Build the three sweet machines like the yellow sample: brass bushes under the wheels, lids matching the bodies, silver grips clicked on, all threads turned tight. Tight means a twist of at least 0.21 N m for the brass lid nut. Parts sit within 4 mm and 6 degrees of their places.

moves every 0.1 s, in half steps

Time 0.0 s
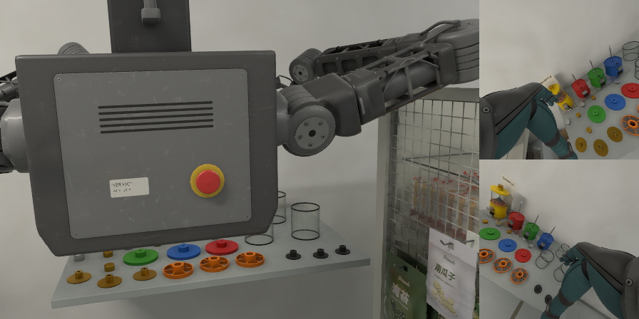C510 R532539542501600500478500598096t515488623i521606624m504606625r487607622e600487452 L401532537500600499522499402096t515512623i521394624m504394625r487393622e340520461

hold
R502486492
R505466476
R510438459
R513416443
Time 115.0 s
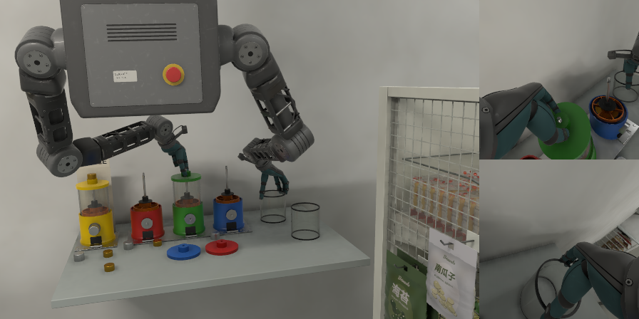C510 R528611669500600500573500568096t515486622i521604625m504602625r488598621e537543566 L446580642526597497495499400017t516476624i515432625m506455563r490457556e367546555

R486410495500490500500t499518505i500490503e536486492 Lt500503500i500497500
R471392488500482500500t499521504m500494500e543482488 L500496500t500505500i500495500
R457382482500474500500e545480488 L500472500t500509500i500491500m500501505r500502505
R447378479500468500500t500523505i499489503e538478494 L494444496t500506500i500494500m500502507r500503506
R443378479500464500500t500523505i499488503m500493500e534476500 L465438474500494502500t500503500m500502507r500502508
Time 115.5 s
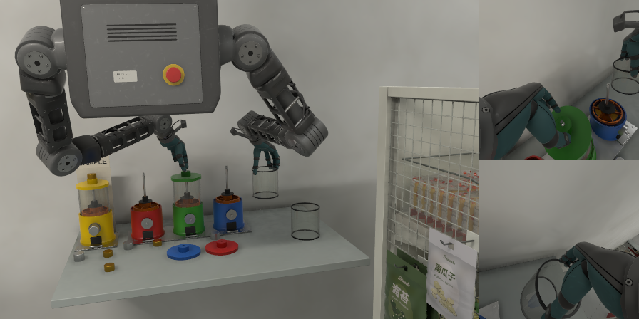C510 R518582665500600500558500581096t514486622i521603625m504601625r488597622e547539563 L446573641526597498495499400030t516484624i515423625m506456568r490460561e367546556

R443378479500464500500t501524505i499487503r500497500e528476508 L433450448500488506500m500500506
R443380477498464500500t501526505m501492500e521476515 L406474427497482510500m500500505r500500504
R443380477498466500500e517474521 L396494418497480510500e420504433
R441380477500466500500t500528505i499486503r500496500 L394514416497480510500
R435390474500464500500 L396532418497478512500r500500501
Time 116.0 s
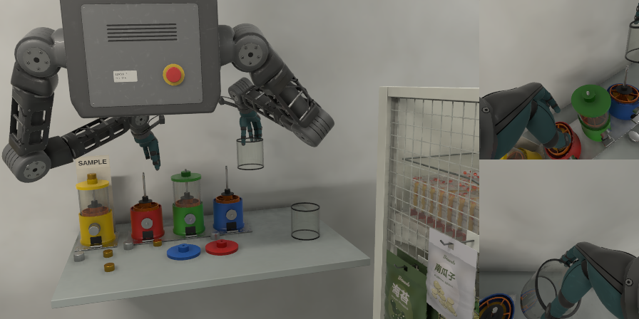C510 R504552659501600501531499595096t515486622i521602625m504601625r487597622e552532567 L421570623518598500511498401030t516484624i515423625m506457574r490460565e349547543

R416422467500462500500 L406558427495478512500
R400462460500462500500m500491501r501498501 L419582435495476512500
R402518461498468502500 L435604448497478512500
R426560470498476502500 L450618459497478512500e489502445
R461592484 L464628470497480510500e502506460
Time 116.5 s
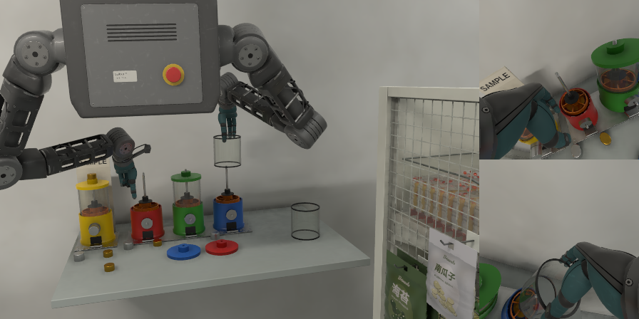C510 R483552651501600500504500600096t515487623i521602625m504602626r488598622e547534570 L403594609509600500531497405030t516484624i515423625m506457574r490460566e340546523

R486606495 L465630472497480510500
R498612500500500500500 L467626474497482510500
R500608500e502516470 L471618474500482508500
R500588500 L477594481500486506500
R502564500 L483568485500490506500
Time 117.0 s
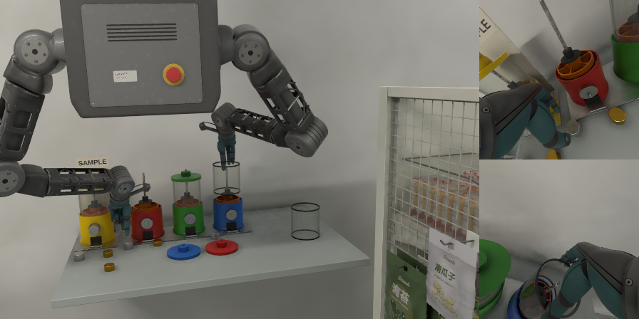C510 R482577651501600500504500600096t515487623i521602625m504602626r488598622e547539562 L396622603502600499545499411030t516484624i515423625m506457574r490460566e345550516

R500534500 L490534493
hold
hold
hold
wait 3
R500502500500500498500
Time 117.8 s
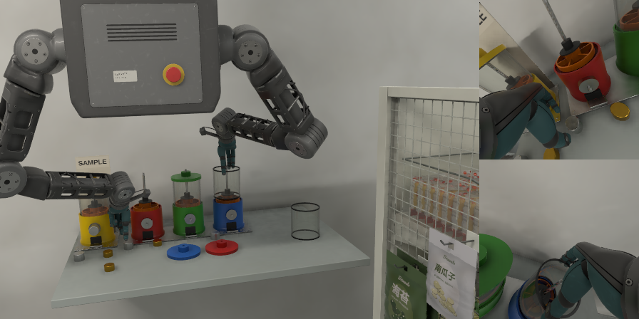C510 R482580651500600500504500600096t515487623i521602625m504602626r488598622e546540561 L395625603501600500546499411030t516484624i515423625m506457574r490460566e346550516

R500504502500500496500
R498506502
R500508500
R500510500
R500510500
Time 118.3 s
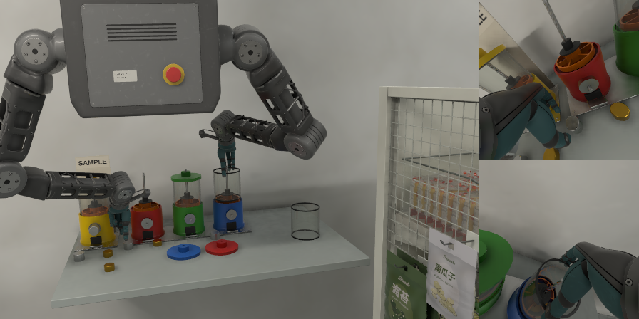C510 R482582651502600500504500600096t515487623i521602625m504602626r488598622e546540561 L395625603501600500546499411030t516484624i515423625m506457574r490460566e346550516

R500510500
R500510500
R500510500
R500508500
R500510500
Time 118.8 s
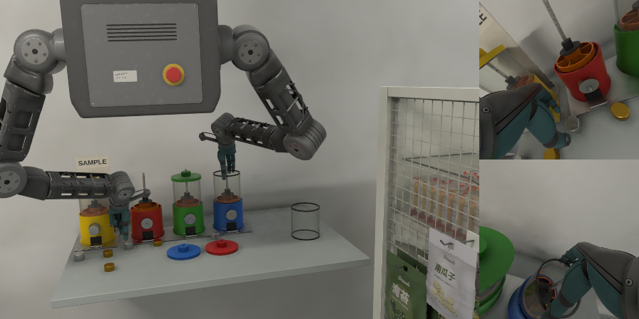C510 R482585651502600500504500600096t515487623i521602625m504602626r488598622e545541561 L395625603501600500546499411030t516484624i515423625m506457574r490460566e346550516

R500510500
hold
hold
Rt499527504m501490500r500497500
hold
hold
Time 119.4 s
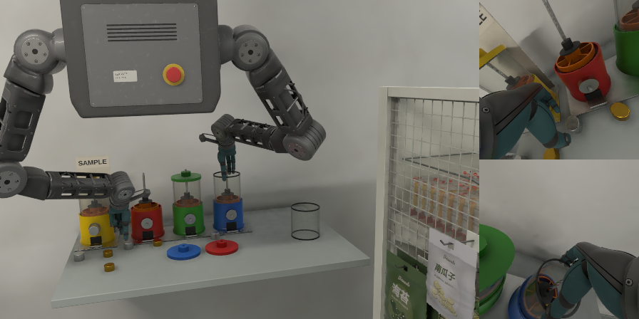C510 R482586651502600500504500600096t514487623i521603625m504602625r488598622e545541560 L395625603501600500546499411030t516484624i515423625m506457574r490460566e346550516

L506506504
Rr500496501 L512514509t500499500
L516526509
L516534507t500495500i500504500e519508515
L508536502
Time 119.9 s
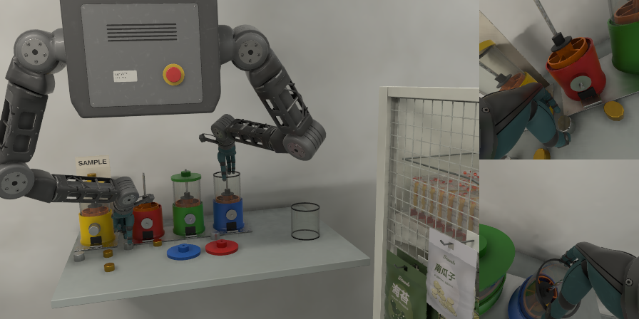C510 R482586651502600500504500600096t514487622i521602625m504602625r487598622e545541560 L398631604500600500546499411026t516482624i515425625m506457574r490460566e349552518

L504532502t499495500i499504500
L500520500t499496500i499504500
Lt500496500i500504500
Lt500496500i500504500
Lt500496500i500504500
Lt500501500i500502500
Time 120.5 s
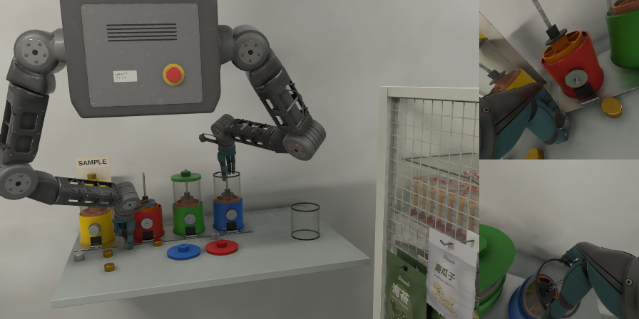C510 R482586651502600500504500600096t514487622i521602625m504602625r487598622e545541560 L398634605501600500546500411018t515476624i515430625m506457574r490460566e351553519

Lt500494499i501507499m500500499r500500499
Rt501526505r500497500 Lt501486497i502514497m500500497r500500497
Lt502479494i503519494
Lm500500497r500500497
Rt500513504i500493502m500495501r500498500 Lt502479494i503520494m500500497r500500497
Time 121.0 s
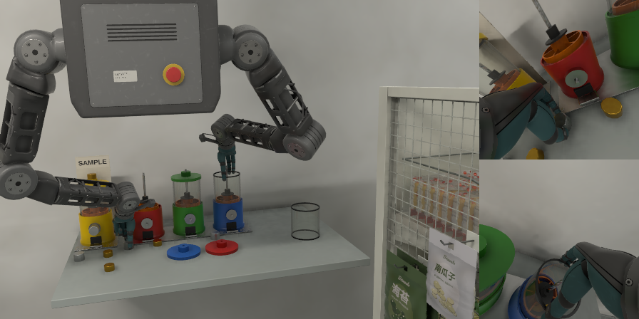C510 R482585651502600500504500600096t515486622i521602625m504602625r487598622e545541560 L398634605501600500546499411015t515474624i516432625m506457571r490460563e351553519

Rt500501500i500500501m500500501r500500501 Lm500500497
Rt500499499i500502499m500502500r500502500 Lm500500497r500500497
Rt500498500i500503499m500504500r500505500 Lm500500497r500500497
Rt500496498i500510495m500511496r500513496
Rt500493495i500515491m500511495r500514495 Lm500500497r500499498
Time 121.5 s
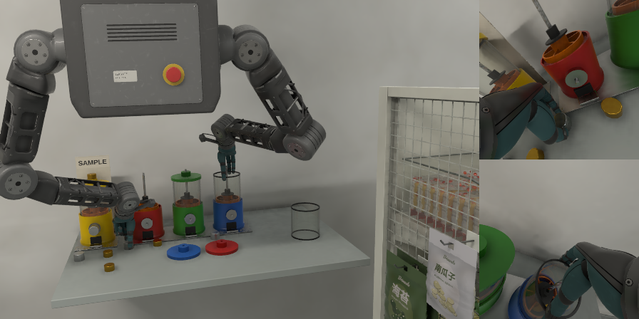C510 R482586651502600500504500600096t514482620i521606624m504607625r487604621e545541560 L398634604501600500546499411015t515474624i516432625m506457566r490460559e351553519

Rt501495496i500511493r500511496
Rt500498499i500503497
Rt500502502i500498501r500502499 Lm500499499r500499499
Rt500502501
Rt500502500
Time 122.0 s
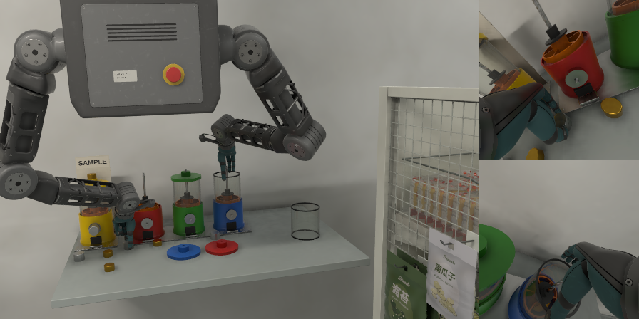C510 R482586651502600500504500600096t515479619i521614619m504615621r487615617e545541560 L398634604501600500546499411016t515474624i516432625m506456563r490458557e351553519

Lt503480494m500499499r500499499
hold
hold
hold
hold
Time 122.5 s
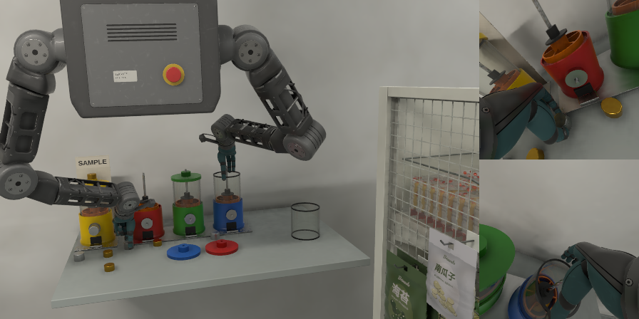C510 R482586651502600500504500600096t515480619i521614620m504615621r487615617e545541560 L398634604501600500546499411016t516474624i516432625m506455563r490457556e351553519

Re492508494
Re473526478
Re456540466
Re444544459
R502500500e438540461
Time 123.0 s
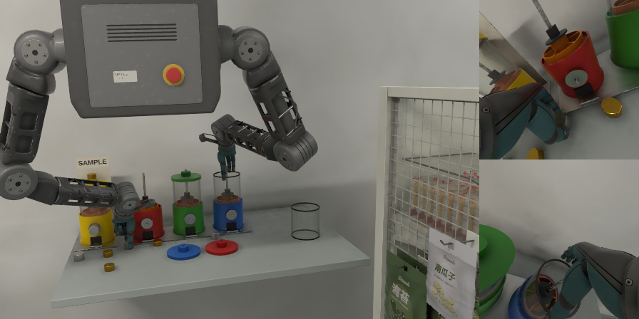C510 R482585651502600500504500600096t515480619i521614620m504615621r487615617e537547555 L398634604500600500546499411016t516474624i516432625m506455563r490457556e351553519

Re434538460
R502502500500500498500e430534462
R502502498e434528466
Re455516479
hold
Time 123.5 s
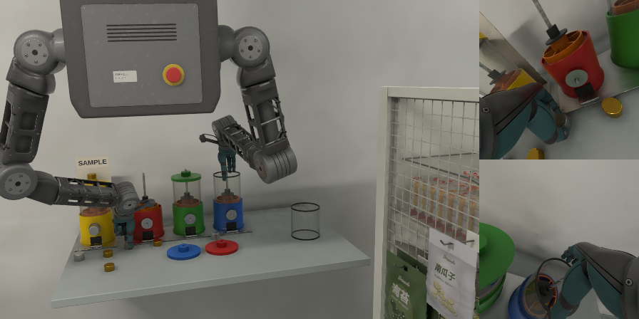C510 R482586651502600500504500600096t515480619i521614620m504615621r487615617e522555546 L398634604500600500546499411016t516474624i516432625m506455563r490457556e351553519

hold
hold
hold
R498474500 L500472500
R500446500t500498499i500502499m500502499r500502499 L502442500500502504500
R512420497500498502500 L514420501503514518500
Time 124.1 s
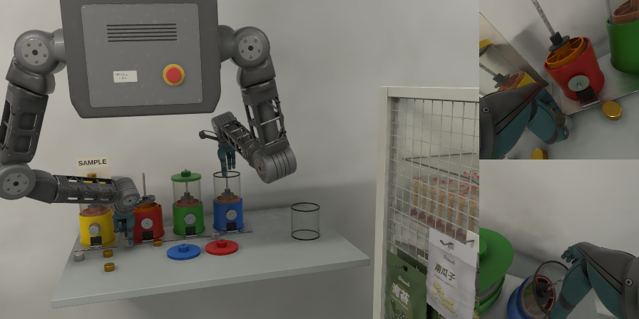C510 R482581651502600500504500600096t515480619i521614619m504615621r487615617e522555547 L398629604500600500545500411016t516474624i516432625m506455563r490457556e350552518

R533420490t500498499 L530422502508530533500e491494516
R565460476500494500500 L546430501510542545500e500498528
R590514465500490500500 L550444501511546551500
R607548456498488500500 L556460499511548551500
R611554456498488500500 L564474500511548551500
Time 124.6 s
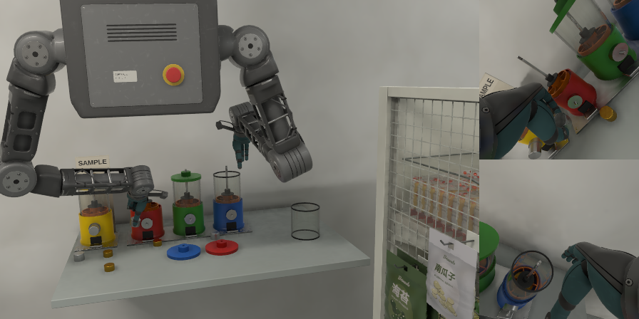C510 R496574646501600500498500600096t515478618i521616619m504617620r487616616e534552539 L405613605470595512514517403016t516474624i516432625m506455563r490457556e351552524

R608554460500488500500 L568488502511548553500
R606554460500490502500 L574498502511548553500
R606554458500490502500 L576504500511548551500e540506538
R606552458500490500500 L574504502511548551500e538502540
R606552460500488500500 L572506502511548551500
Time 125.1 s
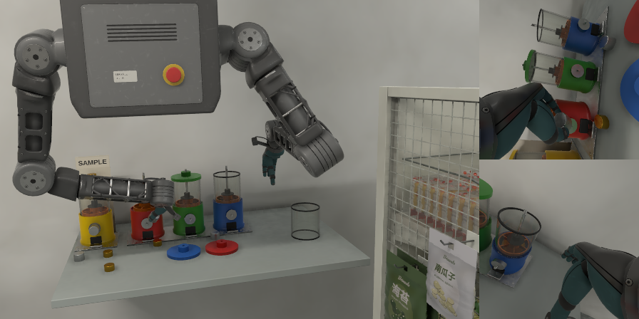C510 R525589634500600500488500599096t515478618i521616619m504617620r487616616e550544521 L424610606441568544459522411016t516474624i516432625m506455563r490457556e360554533

R606552460500488500500 L572506500511548551500
R604552460500490500500 L572508500511548551500
R596548463500492500500 L570508502511548551500
R576536472500494500500 L568512502511548551500
R551526481500494500500 L564518502511548551500
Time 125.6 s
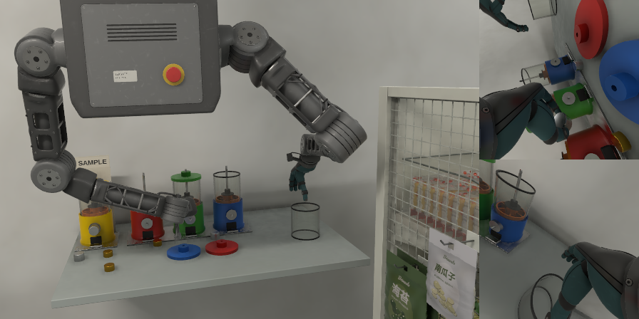C510 R550601624500600500479500598096t515478618i521616619m504617620r487616616e560533513 L442611607443534575421502439016t516474624i516432625m506455563r490457556e370554540

R525514489 L556530501511548551500e528492534
L548542505509548551500
R500500500 L531542518509548549500
L512536529509544547500
L496526534508534536500
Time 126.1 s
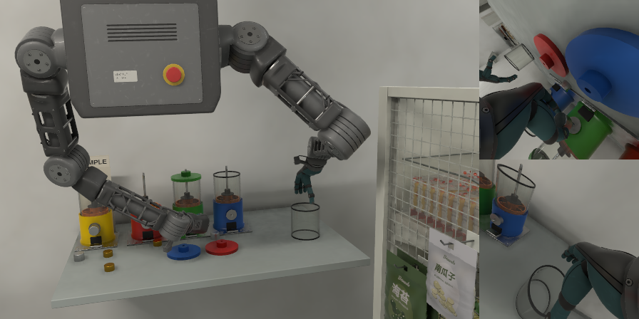C510 R553603623500600500478500597096t515478618i521616619m504617620r487616616e562532512 L453619611470505595409468473016t516474624i516432625m506455563r490457556e375551548

L492516530505524526500
L495508518501514514500
R500500500
hold
hold
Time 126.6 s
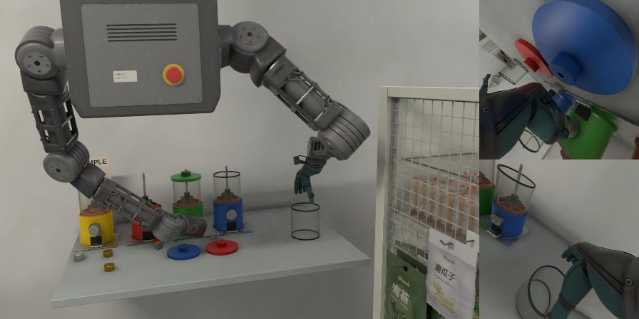C510 R553603623500600500478500597096t515478618i521616619m504617620r487616616e562532512 L453621615482500598411458483016t516474624i516432625m506455563r490457556e374549551

hold
L498500502
L498502502502500500500
L496502504504500500500
L496502504
L496500506
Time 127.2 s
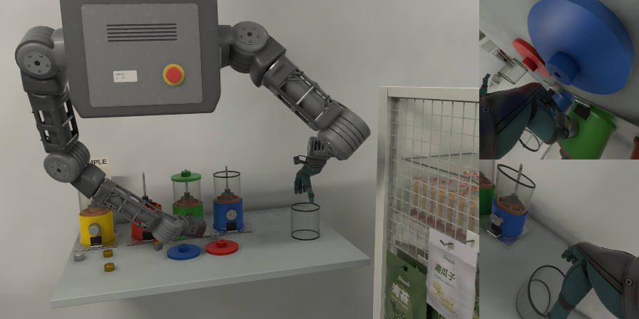C510 R553603623500600500478500597096t515478618i521616619m504617620r487616616e562532512 L452621616481498598411458482016t516474624i516432625m506455563r490457556e374549551

L498500508
L497500510
L497500510
L497500512
L497500510
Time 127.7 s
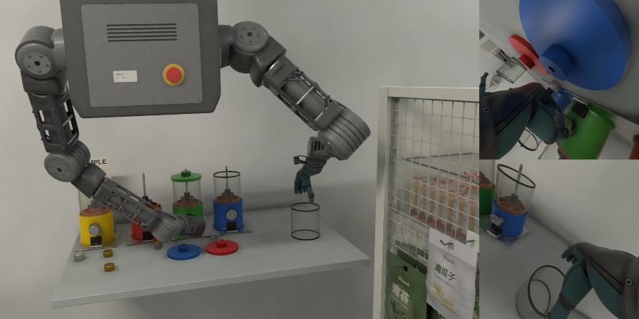C510 R553603623500600500478500597096t515478618i521616619m504617620r487616616e562532512 L451621618481498598411458482016t516474624i516432625m506455563r490457556e374549552

L499500510
L497500510
L497500510
hold
hold
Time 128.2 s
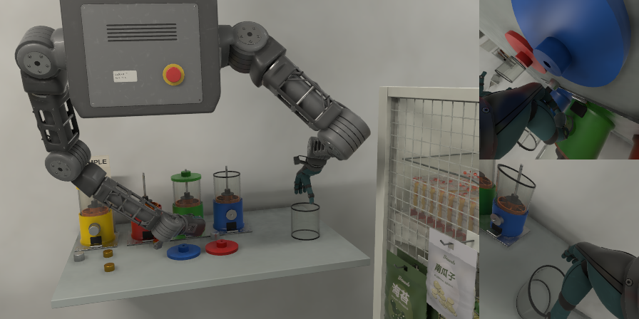C510 R553603622500600500478500597096t515478618i521616619m504617620r487616616e562532512 L451621620481498598411458483016t516474624i516432625m506455563r490457556e374549553

hold
R500522502 L500498504t501490498i501510498
R500544502500500502500t500505503i500494504m500494504r500495503 Lt500501500i500501500
R500552500 Lt500502500i500498500
R500542500t500507503i500492504m500494503r500495503 L500498500t500504500i500496500
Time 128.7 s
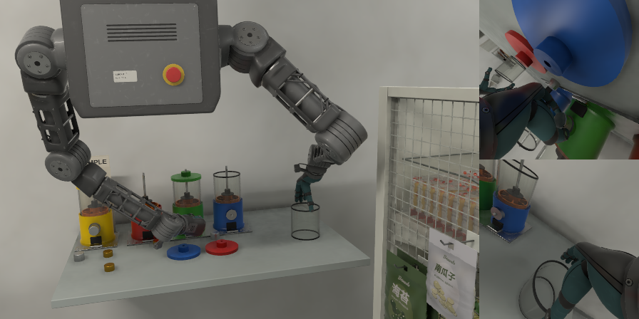C510 R553611623499600500478500597096t515482620i521611622m504611623r487612619e560534514 L451621620481498598411458482019t516477624i516430625m506455563r490457556e374549553

R500526500t500506503i500491503m500493502r500495503 L503498486t500506500i500494500m500501503r500501502
Ri500493503m500494502r500495503 L510502470t499505500i499494500m500501507r500501505
Rt500504502i500497502r500495502 L522508469i499497500m500502507r500503506
R500500500t500501500i500503499m500496501r500494501 L531512482m500501507r500502506
Rm500495500r500495500 L534514498i500501500m500500505r500501505
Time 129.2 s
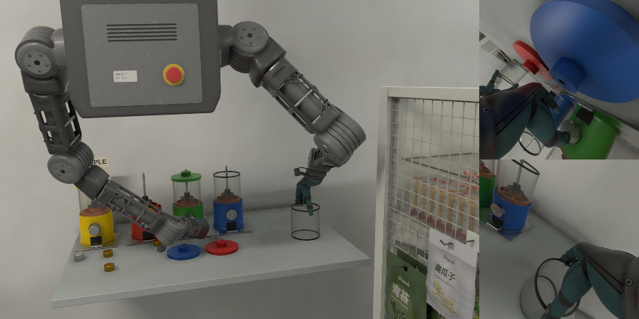C510 R553613623499600500478500597096t515485622i521606624m504604625r487604622e560535515 L455622615481498598411458482026t516482624i515424626m506457571r490460563e377550550

Rr500495500 L530516504
Rm500495500r500495500 L520510505
Rt500509503i500496502m500499501r500497500 Lm500500501r500500501
Rt500517505i500491503m500497501
Rt501524505i500488503m500495500 L498500500
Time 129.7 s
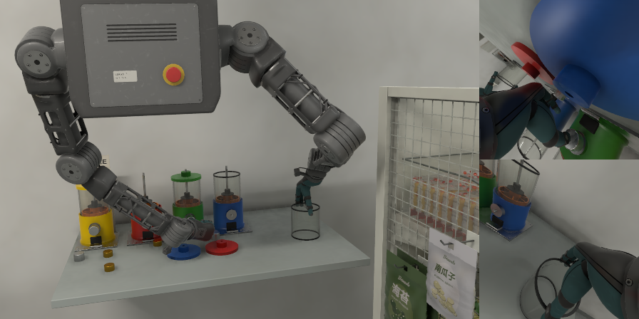C510 R553613623499600500478500597096t515487623i521605624m504603626r487599622e560535515 L459624616481498598411458482026t516482624i515425626m506457574r490460566e383551550

Rt500522504m500493500
Ri500487503m500492500 L498500502
Rt500519504m501491501r500499500 L498500506
L497500512
L499500512
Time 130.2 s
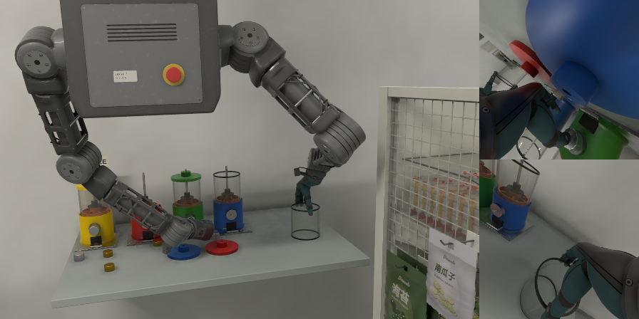C510 R553613623499600500478500597096t515487623i521604625m504603625r487599622e560535515 L459624617481498598411458482027t515483624i515425626m506457574r490460566e383550550

L497500514
L495498518t500499500
L493498524t500498500
L492496528
L492496532t501497501
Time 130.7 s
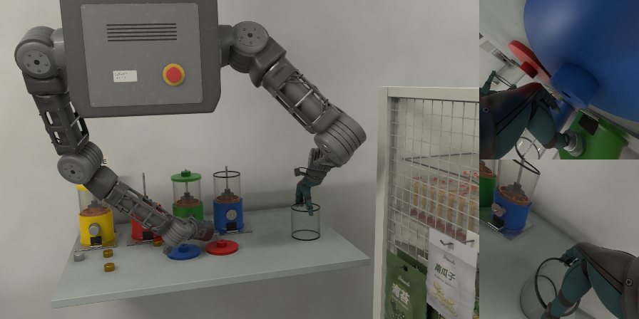C510 R553613622499600499478500597096t515487623i521604625m504603625r487599621e560535515 L459625617481499598411458482028t514484624i515425626m506457574r490460566e384550550

Rt501520504i499490503 L490494536t501496501
L488494539
L486494543t502494500
L485494549t502493500
L483492553t503492500e497488526
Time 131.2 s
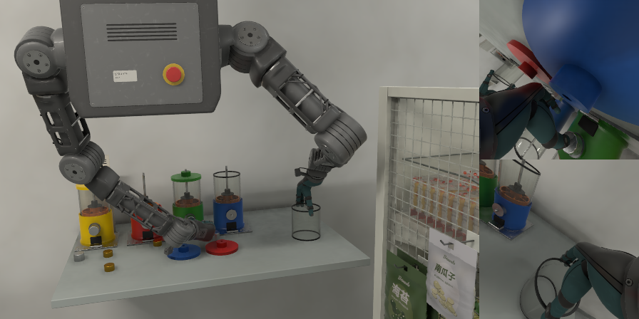C510 R553613621499600500478500597096t515487623i521605624m504603625r487599622e560535514 L459625618480499598411458481030t513486624i515425626m506457574r490460566e385550550

L481490557t504491500
R497496514 L497496512502500500500t505490500
Lt505489500
hold
R500500500500500500500
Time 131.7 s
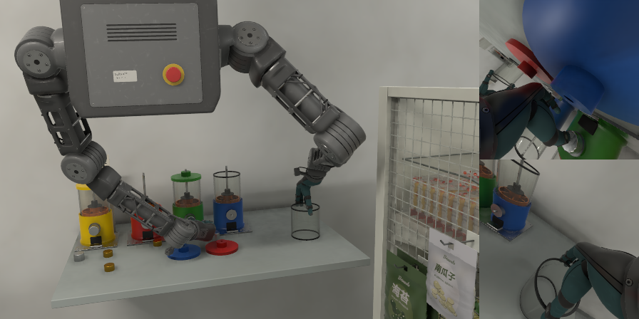C510 R553613623499600500478500597096t515487623i521605625m504602626r487599622e560535515 L459625618478498598412458479026t515481625i515425626m506457574r490460566e387550550

R500498504 L497498514498504500500
hold
R500484504 L500496500
R500456504 L507492476
R482430499500494500500 L501488448496498494500t502499499i500498500
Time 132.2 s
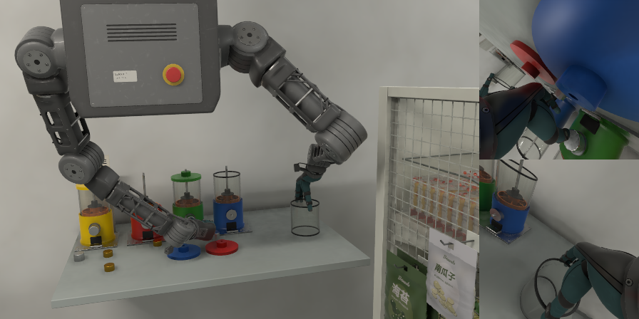C510 R553607623499600500477499597096t515487623i521605625m504602626r487599622e560533514 L460624615479498598411458480020t517476624i515425626m506457574r490460566e385551549

R449422485500486500500 L480486423489488483500t499506500
R413426475500478500500 L444486429480478471500t498507500
R393434472500474500500 L412488453474470463500t498506500
R385438472500472500500 L393492474470464458500
R383440472500470500500 L389492482468462456500
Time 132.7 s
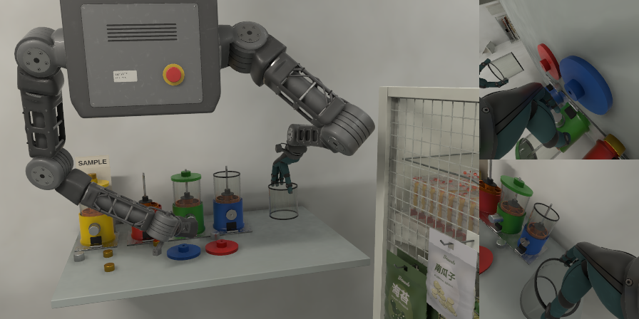C510 R530590617500600501458499591096t515487623i521605625m504602626r487599622e563529509 L441622602461527588409478466029t516483624i515423626m506457574r490460566e366552542

R383438470500470502500 L389494480468462454500
R383440472500470502500 L389494482470464454500e400472468
R383438472500470502500 L387494482470464454500e402464469
R383440472500470500500 L385492484470462456500e404458467
R383438472500470500500 L385494482468462456500e406450463
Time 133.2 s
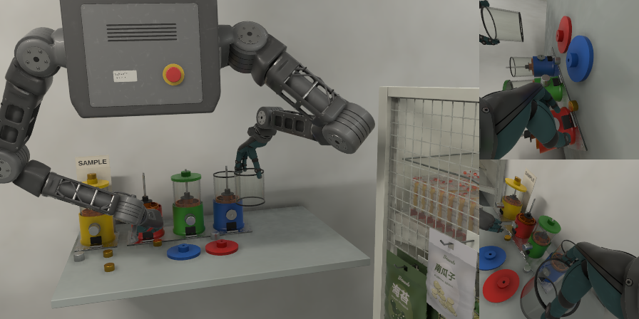C510 R500574610500600501436499577096t515487623i521605625m504602626r487599622e565528514 L412622596455566560420500440029t516484624i515423626m506457574r490460566e340545533

R383440474498470502500e490526564 L385496482468464456500e408442465
R381440481498470502500e478536581 L383498484468464456500e412434465
R380442493500470502500e463544598 L381500483468462456500e420430466
R379442507500468500500e446548615 L383502484468462454500e426426466
R381444519500468500500e425550626 L381508483468464454500e434422466
